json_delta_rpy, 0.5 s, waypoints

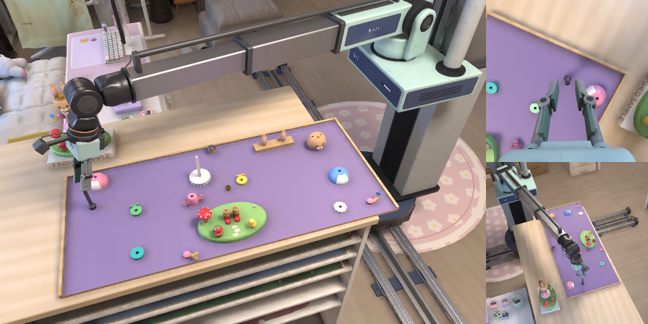R 1100 289 951, 31 14 -94, 41 -91 0, 27. Base. Camera 879 1042 1669, -17 -68 -71, -96 29 -4

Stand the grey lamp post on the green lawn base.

{"arm": {"position": {"x": 1.4, "y": -0.3, "z": -65.0}, "rotation": {"roll": -0.1, "pitch": 0.0, "yaw": 0.0}}}
